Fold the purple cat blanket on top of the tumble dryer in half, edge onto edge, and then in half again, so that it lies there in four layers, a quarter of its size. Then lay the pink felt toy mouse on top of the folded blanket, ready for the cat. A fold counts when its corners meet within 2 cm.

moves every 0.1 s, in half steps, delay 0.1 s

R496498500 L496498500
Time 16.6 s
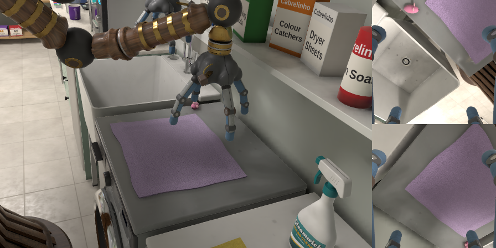C531 R525611456500600500461500592196t500390679i609500679m500609679r391500679e429577475 L483596568500600500539500408195t500610679i610500679m500390679r390500679e420537485

Li503500499r497500499
Li513500495r487500495
Li523500489r477500489
Li529500483r471500483
Li523500484r477500484
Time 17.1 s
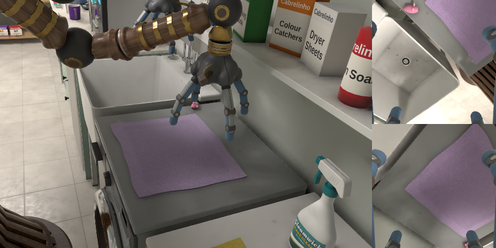C531 R525611456500600500461500592196t500390679i609500679m500609679r391500679e429577475 L483596568500600500539500408195t500610679i632500669m500390679r368500669e420537485

Li513500490r487500490
Li506500495r494500495
Lr496500496
Lr498500498
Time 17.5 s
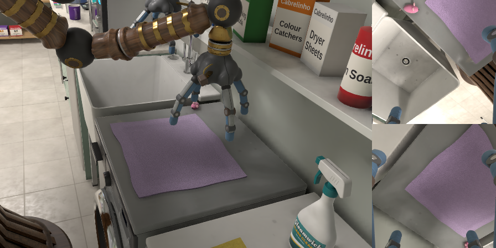C531 R525611456500600500461500592196t500390679i609500679m500609679r391500679e429577475 L483596568500600500539500408195t500610679i644500659m500390679r356500660e420537485

Ri503500499r497500499 Lr497500498
Ri513500494r487500494 Lr496500496
Ri523500489r477500489 Lr498500498
Ri526500486r474500486
Ri521500486r479500486
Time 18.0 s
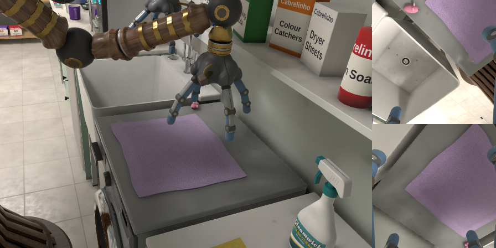C531 R525611456500600500461500592196t500390679i631500669m500609679r369500669e429577475 L483596568500600500539500408195t500610679i644500659m500390679r354500657e420537485

Ri514500489r486500489
Ri509500493r491500493
hold
hold
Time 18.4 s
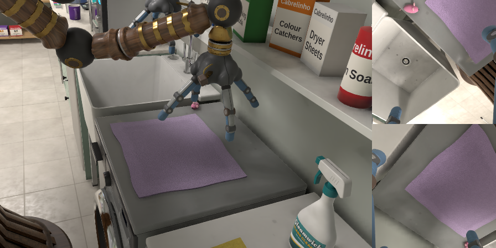C531 R525611456500600500461500592196t500390679i646500658m500609679r354500658e429577475 L483596568500600500539500408195t500610679i644500659m500390679r354500658e420537485

Le508486505
Ri501500499r499500499 Le512466497
Le516452495
Le516450497
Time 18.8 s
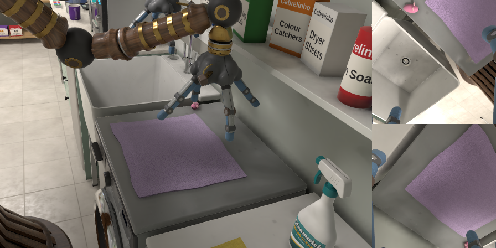C531 R525611456500600500461500592196t500390679i645500659m500609679r355500659e429577475 L483596568500600500539500408195t500610679i644500659m500390679r354500658e421530483

Le516446499
L498498502e514448501
Le514452505
Le512450503
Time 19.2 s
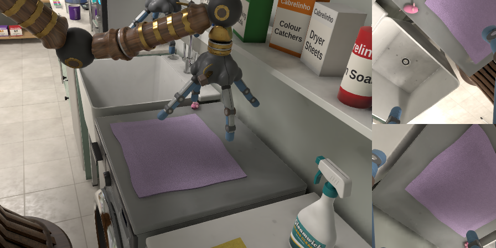C531 R525611456500600500461500592196t500390679i645500659m500609679r355500659e429577475 L483596568500600500539500408195t500610679i644500659m500390679r354500658e424519482

Le512448505
R496504500500508498500t500506500m500495500e501490512 L496506494500508500500t500494500m500506500e508466503
R490516501500524498500t500512500m500489500e493480533 L493524485500522500500t500489500m500511500e498498496
R486524501500534498500t500512500m500489500e488472547 L492538479502532498500t500488500m500512500e491522489
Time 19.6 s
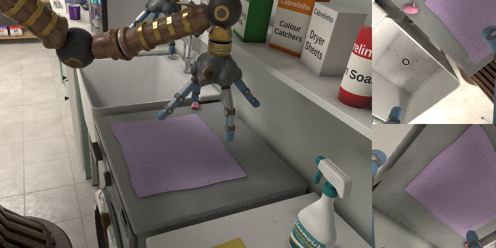C531 R525612456501600500466500594193t500394679i645500659m500606679r355500659e427576479 L483597567500600500534500406192t500606679i644500659m500394679r354500658e424512481

R486528501500536498500t500509500m500489500e489466553 L492542475502536498500t500491500m500511500
R486530499500536500500t500506500m500489500e492470543 L492542475502536498500t500494500m500511500
R486528499500536500500t500504500m500489500e490486525 L494542474500536498500t500495500m500511500
R486528499500536498500t500505500m500489500e489498511 L494544472500538500500t500495500m500511500e491520493
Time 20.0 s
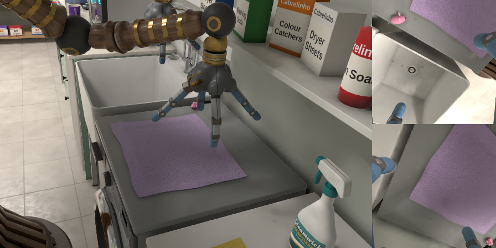C531 R522619456501600501493499600165t500407679i645500659m500591679r355500659e424571487 L482607562501600501508501400165t500594679i644500659m500409679r354500658e421518476

R486528499500536498500t500507500m500489500e489500507 L494542472500538500500t500493500m500511500e496506494
R486528497500536500500t500508500m500489500e491500507 L492542475502536498500t500492500m500511500e496500494
R486530499500536500500t500508500m500489500e493500507 L492542475502536498500t500492500m500511500e497500494
R486528499500536498500t500508500m500489500e491498509 L494542474502536498500t500492500m500512500e498498496
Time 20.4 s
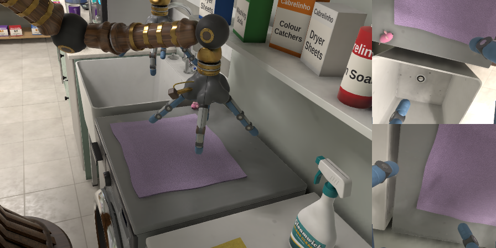C531 R520626455502600501521499598143t500415679i645500659m500578679r355500659e420571489 L481617556502600501479501402143t500585679i644500659m500423679r354500658e419518473

R486528499500536498500t500508500m500489500 L494542474500536498500t500492500m500512500e500500500
R486528501502536500500t500508500m500488500 L492542475500536500500t500492500m500512500e500500500
R486528499502536500500t500508500m500488500 L492542475502536500500t500492500m500512500e500500500
R486528499502536498500t500508500m500488500 L494542472502536498500t500492500m500512500e500498500
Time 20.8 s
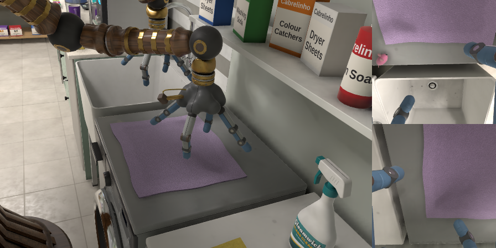C531 R517633455503600501547497588120t500425679i645500659m500564679r355500659e418571492 L480626550503600501453502412118t500575679i644500659m500437679r354500658e418518472

R486528499502536498500t500510500m500487500 L494542472502536498500t500489500m500512500e500500500
R486528499502536500500t500512500m500487500 L492542475502536500500t500488500m500513500e500506502
R486528499500536500500t500512500m500487500 L492542475502538500500t500488500m500513500e500512504
R486530499500536500500t500513500m500487500 L494542474502538498500t500487500m500513500e500512504
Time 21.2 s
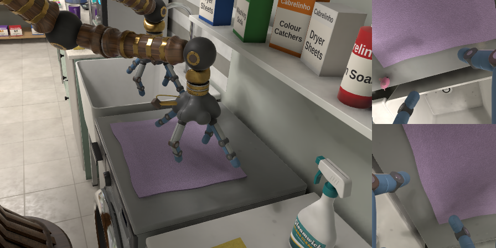C531 R515639454504600502570496571091t500438679i645500659m500549679r355500659e415571494 L479636544503600502430504429090t500561679i644500659m500451679r354500658e417518470

R486530499502536500500t500513500m500488500 L494542474502536498500t500487500m500512500e503508506
R488528499502536498500t500513499m500494499e494510495 L492540475502534500500t500487500m500506500e503508506
R488526499502536498500t500513499m500495499 L492540475502534500500t500487500m500504500e498512502
R488522499502526500500t500512500 L494530480502526498500t500494499m500502499e498516502
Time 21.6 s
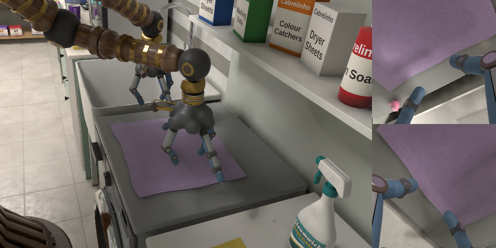C531 R513646454505600502587495549063t500455679i645500659m500537679r355500659e413572494 L479646538504600502413505451062t500545679i644500659m500463679r354500658e416519470

R492508501500512500500t500504499i500500499m500490497r500500499 L495512492500512498500t500494497i500500499m500511496r502500502
R496500500t500501500i501500499m500499500r499500499 Lt500497500i502500498m500501500r500500499
Rt500502500i502500498m500499500r498500498 L496498502500500500500t500497501i502500498r500500499
Rt500511497i501500499m500491496r499500499 Lt500498501r499500499
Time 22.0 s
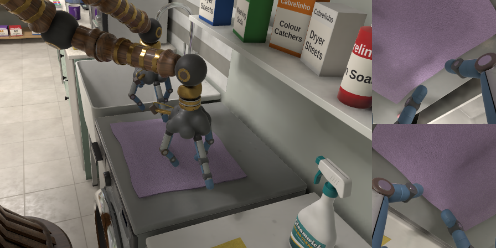C531 R512649454505600502591495541050t500462678i642500661m500532678r358500661e412571495 L478649536505600502409506459049t500538678i642500661m500469678r355500659e416520469

Rt500501500i504500497m500503501r496500497 Lt500497499i503500497m500504498r499500500
Rt500499501i505500496r495500496 Lt500498500i504500496m500499500r499500500
R496496500i504500496m500507503r496500496 L496498502
R494494501 L494496503
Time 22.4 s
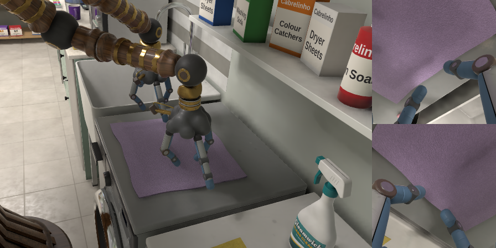C531 R512649454505600502591495541049t500465678i646500658m500533678r354500658e412571495 L478649536505600502409506459047t500535678i642500661m500468678r353500657e416520469

Ri501500499r499500499 Li503500497
Ri504500496r496500496
Rr496500496
Ri504500497 Li503500497
R498498500e498520478
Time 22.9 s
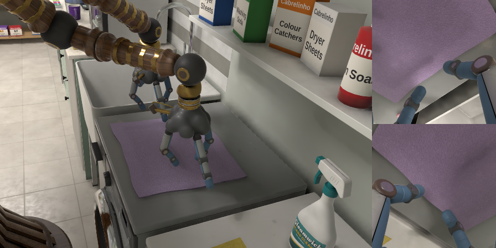C531 R512648454505600502591495541050t500465679i644500660m500534679r357500660e412571495 L478648536505600502409506459049t500535679i641500662m500466679r354500657e416520469

Ri502500498r496500496e490542459 Li503500497
Re488550451 Li503500497
Re490546449 Li503500497
Re494542448 Li506500494
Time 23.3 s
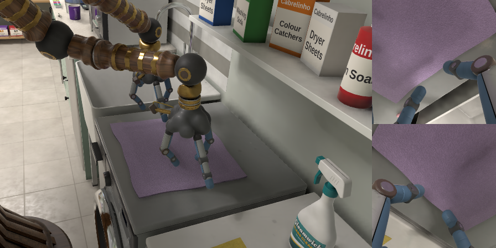C531 R512648454505600501591495541050t500465679i646500657m500534679r357500660e408581485 L478648536505600502409506459049t500535679i639500664m500466679r354500657e416520469

Re496540448
Re497538446 L498500502
Re497532446
Re500528448
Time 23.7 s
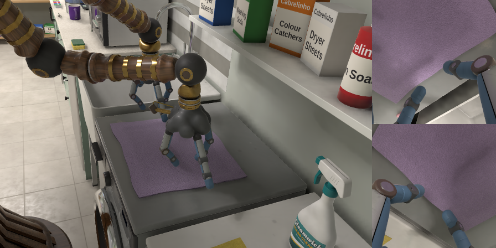C531 R512648454505600501591495541050t500465679i646500657m500534679r357500660e406590474 L478648536505600502409506459049t500535679i640500663m500466679r354500657e416520469

Re502526450
Re504524451
Re506520453
Re506518455
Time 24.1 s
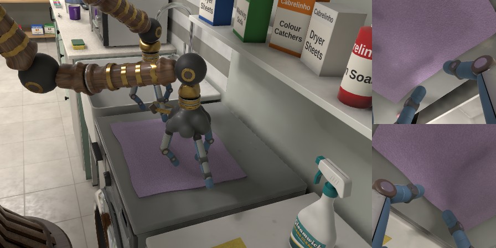C531 R512648454505600501591495541050t500465679i646500657m500534679r357500660e405596463 L478649536505600502409506459049t500535679i640500663m500466679r354500657e416520470

Re506516457
Re507512459
Re507510463
Re509508465
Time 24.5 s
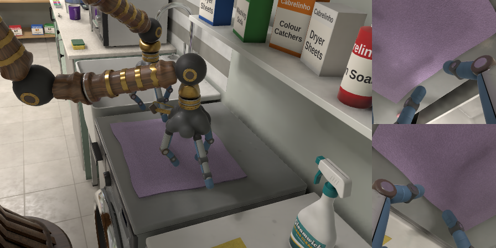C531 R512648454505600501591495541050t500465679i646500657m500534679r357500660e405599453 L478648536505600502409506459049t500535679i640500663m500466679r354500657e416520470

Re509508465
Re510506471
hold
hold
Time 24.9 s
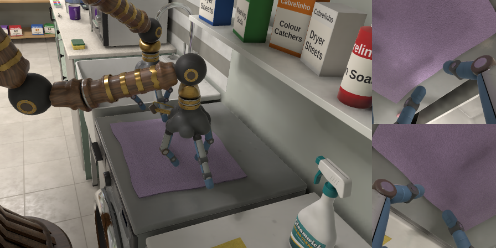C531 R512648454505600501591495541050t500465679i646500657m500534679r357500660e406601447 L478649536505600502409506459049t500535679i640500663m500466679r354500657e416520470

hold
Le496514500
Le483540493
Le473560488
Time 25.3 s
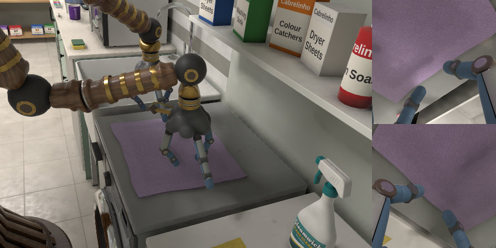C531 R512648454505600502591495541050t500465679i646500657m500534679r357500660e406601447 L478648536505600502409505459049t500535679i640500663m500466679r354500657e414524468

Le471564490
Le469566495
Le468568499
Le468568503
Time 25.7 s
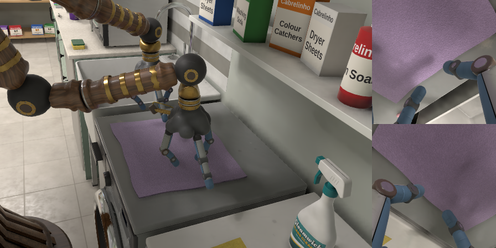C531 R512648454505600502591495541050t500465679i646500657m500534679r357500660e406601447 L478648536505600502409505459049t500535679i640500663m500466679r354500657e407537466

Le470566507
Le471564511
Le469564517
Le470564521
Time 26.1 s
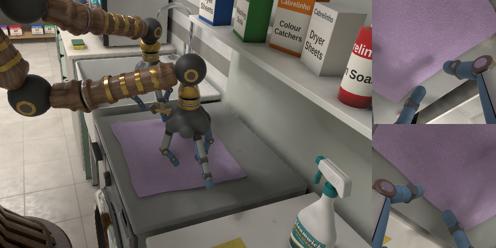C531 R512648454505600502591495541050t500465679i646500657m500534679r357500660e406601447 L478648536505600502409505459049t500535679i640500663m500466679r354500657e399551467

Le472562524
Le472560526
Le474556530
Le475554534
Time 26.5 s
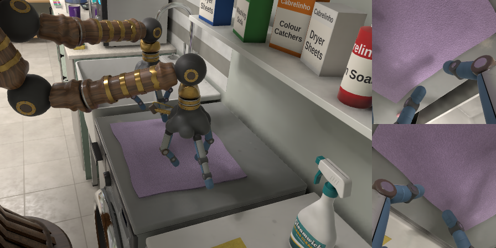C531 R512648454505600502591495541050t500465679i646500657m500534679r357500660e406601447 L478648536505600503409505459049t500535679i640500663m500466679r354500657e392565471

Le475552538
Le477550540
Le480548542
Le480546544
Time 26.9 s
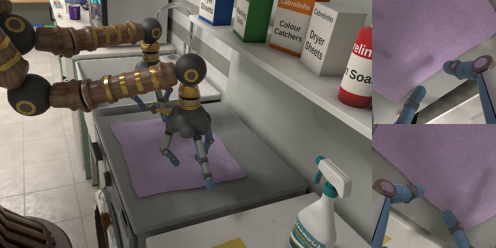C531 R512648454505600502591495541050t500465679i646500657m500534679r357500660e406601447 L478648536505600503409505459049t500535679i640500663m500466679r354500657e386576479

Le482542546
Le484538548
Le486534547
Le488532547
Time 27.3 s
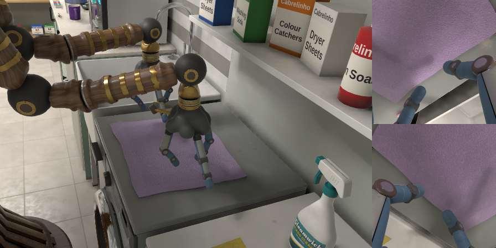C531 R512648454505600502591495541050t500465679i646500657m500534679r357500660e406601447 L478648536505600503409505459049t500535679i640500663m500466679r354500657e381585488

Le488528547
Le490526547
Le492522547
Le494520545
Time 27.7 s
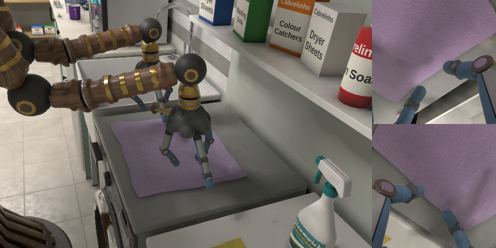C531 R512648454505600502591495541050t500465679i646500657m500534679r357500660e406601447 L478648536505600503409505459049t500535679i640500663m500466679r354500657e377591498

Le494516545
Le496516543
hold
Le503502514
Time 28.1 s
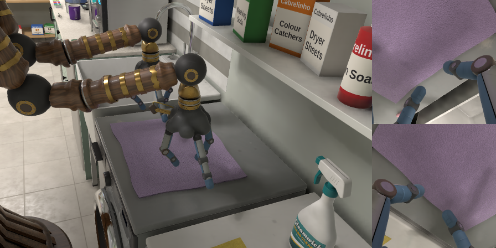C531 R512648454505600502591495541050t500465679i646500657m500534679r357500660e406601447 L478649536505600503409505459049t500535679i640500663m500466679r354500657e375595506

hold
hold
hold
R506514503500502502500 L506514501498502502500
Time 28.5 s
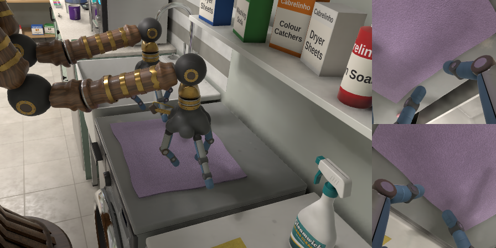C531 R512648454505600502591495541050t500465679i646500657m500534679r357500660e406601447 L478649536505600502409505459049t500535679i640500663m500466679r354500657e375595507

R516532505498504504500 L516530501498504504500
R525544506499506506500 L522542502498506504500
R525548506499506506500 L522548504498506504500
R519546506498504502500 L518548502498504504500
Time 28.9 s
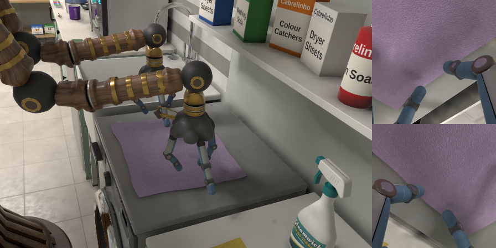C531 R516656455501600501592499538050t500465679i646500657m500534679r357500660e412598450 L482656536502600501407502462049t500535679i640500663m500466679r354500657e381592508

R510542503498504500500 L510542499498502502500
R502534502 L500532500
R498524500 L498522500
R496512500 L496512500
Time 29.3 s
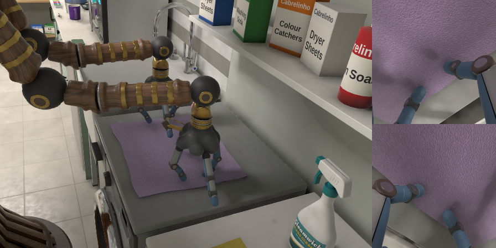C531 R518665455500600500593500536050t500465679i646500657m500534679r357500660e414597450 L484665536499600500407499463049t500535679i640500663m500466679r354500657e383591509

R496502500
R496502500500500500500
hold
hold
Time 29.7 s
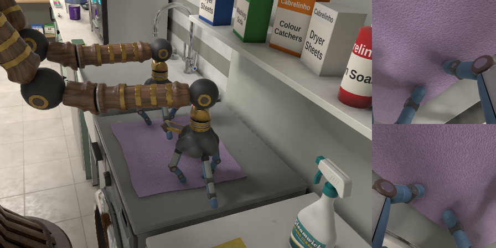C531 R518666455500600500593500536050t500465679i646500657m500535679r357500660e414597450 L484666536500600500407500463049t500534679i640500663m500465679r354500657e383591509

R498504500 L498502502t500501500
R498506500 L498504502
Rm500501500 L498504500
Lm500499501
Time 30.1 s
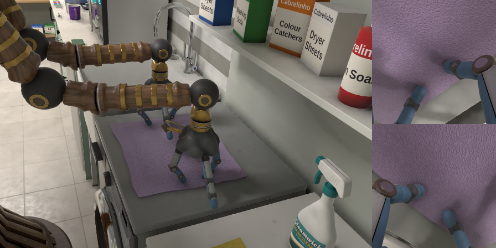C531 R518666455500600500593500536050t500465679i646500657m500534678r357500660e414597450 L484666536500600500407500463049t500535679i640500663m500466678r354500657e383591509

hold
Lm500498501
hold
Rt500500501m500502501 L496506502
L496508502m501498501
L496508500
R496506500 Lt500500501m501497502
hold
Rm500501501
Rt500503500m500499501r497500497 Lt500497500m500501501
Rt500505500m500496501 Lt500494500m500504501
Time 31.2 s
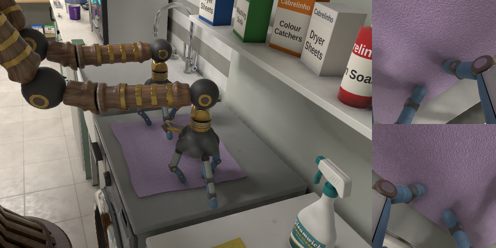C531 R518666455500600500593500536049t500466679i646500657m500535679r357500660e414597450 L484666536500600500407500463049t500534679i640500663m500466679r354500657e383591509

R498504500t500505500m500495500 L498506502
Rt500505500m500495500 Lt500495500m500505500
Rt500505500m500495500 L496506500t500495500m500505500
Rt500505500m500495500 L494504501t500495500m500505500
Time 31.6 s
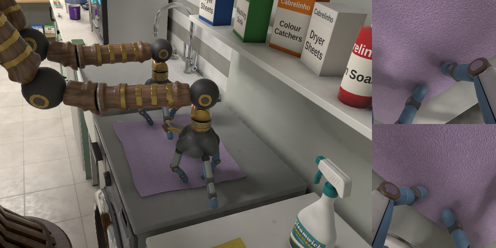C531 R519666455500600500593500536039t500472679i646500657m500530679r358500661e414597450 L485666537500600500407500463037t500528679i640500663m500471678r354500657e383591509

Rt500504500m500495500 Lt500495500
Rt500504500m500495500 Lt500495500m500504500
Rt500504500m500495500 Lt500495500m500504501
Rt500504500m500495500 L496506500t500495500m500504501
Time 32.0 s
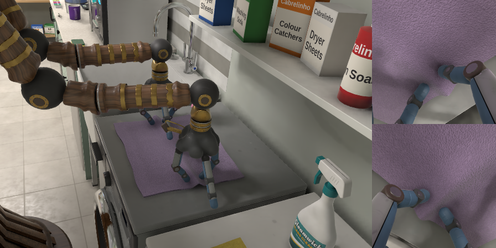C531 R519666455500600500593500536026t500479678i646500657m500524679r358500661e414597450 L484666536500600500407500463025t500521679i640500663m500476679r354500657e383591509

Rt500504501m500495500 Lt500495500m500504500
Rt500504501m500495500 Lt500495500m500505500
Rt500504501m500494500 L496506502t500495500m500499500
Rt500505500m500494499 Lt500495500m500499500
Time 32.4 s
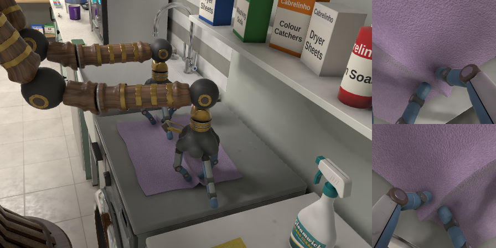C531 R519666455500600500593500536018t500484679i646500657m500521680r358500661e414597450 L484666536500600500407500463017t500516679i640500663m500479679r354500657e383591509

Rt500505500m500496499 L496506502t500492495i504500496m500513493r502500502
Rt500505500m500499499 Lt500485490i501500499m500526486r505500505
R496504498t500503498i499500501m500492496 Lt500480485i497500502m500535477r509500508
Rt500511493i494500505m500478488r499500499 Lt500484488i495500504m500528481r509500507
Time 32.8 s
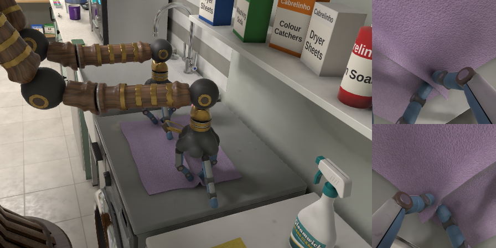C531 R519666455500600500593500536009t500490678i646500657m500519679r358500661e414597450 L484667536500600500407500463003t500508675i638500664m500486676r357500660e383591510

Rt500518487i493500506m500467479r503500503 L496502500i495500504r508500506
Rt500519486i492500506m500467477r507500505 Lt500484489i497500502r508500506
R496502498t500519487i492500506r508500506 L496504500i497500502r508500505
R496504498i492500506r508500506 Lr508500505
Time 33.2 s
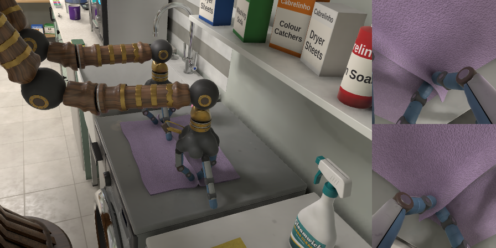C531 R518666455500600500593500536002t500492676i639500663m500514677r364500666e414597450 L484667536500600500407500463002t500508675i632500669m500487675r367500668e383591510

Ri492500506r508500505 L496504502i496500502
Ri492500505 Lr507500504
R498504498i492500505r503500502 Li496500503
Ri492500505r506500503 L496506500i493500504r505500503
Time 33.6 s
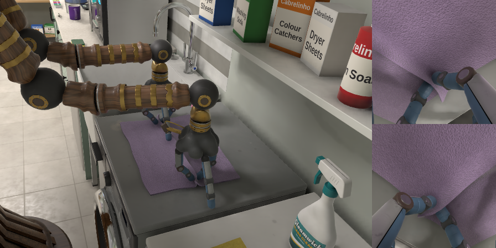C531 R518666455500600500593500536002t500492676i632500668m500514677r373500672e414597450 L484667536500600500407500463002t500508675i628500671m500487675r376500673e383591510

Ri492500505 Li495500503r504500502
Ri492500505r504500502 Li501500499
R498506498i491501505r504500502
Ri492501504r504500502 Lr501500500
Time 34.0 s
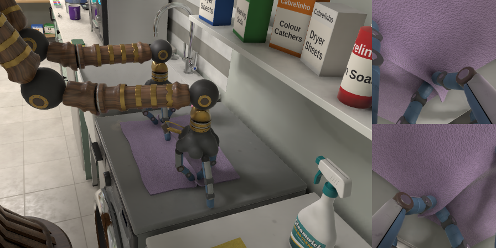C531 R518666455500600501593500536002t500492676i626499672m500514677r378500674e414597450 L484667536500600500407500464002t500508675i622501675m500487675r381500676e383591510

Lr501500500
Ri493500503r503500501 Lr502500500
Ri493500503 Lr503500501
R498500498r502500501 L496502502500500500500
R502480500500498496500 L500480504502498496500
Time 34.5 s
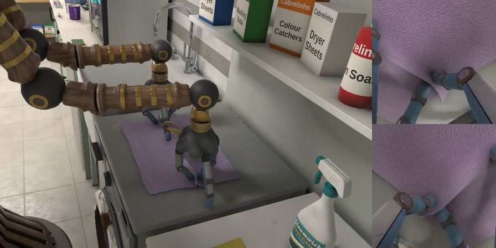C531 R519666456500600501593500536002t500492676i620499675m500514677r383500677e414597450 L484666536501600500407501463002t500508675i624501674m500487675r384500677e383591510

R506454499503496490500 L503452508503498492500
R506428499505498486500r501500500 L505426510505496488500
R506412501506498481500 L505414508507496483500
R508404503506498479500 L505408508508498481500
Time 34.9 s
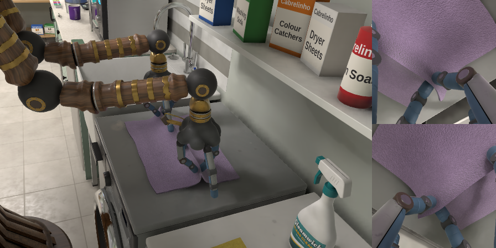C531 R521650456512599505591487538002t500492676i616499676m500514678r385500677e410599449 L487651538511599504408512462002t500508675i624501674m501487676r384500677e379593508

R508404503506500479500 L507406507508500481500
R510404503508500481500 L509406509508500481500e493502489
R508406503508500481500 L509406507508500479500e493500487
R504410502510500477500 L504410506510500477500
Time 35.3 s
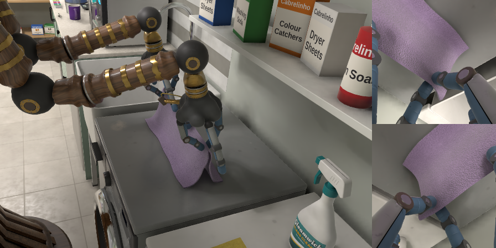C531 R524632457524597510589474538002t500493676i616499676m500514678r385500677e408600448 L489633539524597509411526463002t500508675i624501674m501486676r384500677e375595506

R496424498510500475500e473512490 L496422502512498475500
R477472490510500475500e445524471 L478472496510498477500
R460520483510500477500 L461522487510500479500
R452546478508500479500 L450548484508500479500
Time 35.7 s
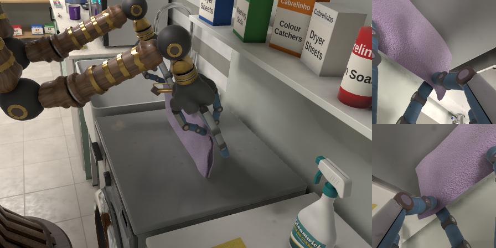C531 R520626456540590517583456535002t500493676i616499677m500514678r385500677e396605440 L486626538540590517417543465002t500508675i624501674m501486676r384500677e362601510

R446556475507500485500 L444558481507500483500
R439564473505500490500 L440566479503500490500
R435566471 L436568477501500494500
R433564470 L432568476
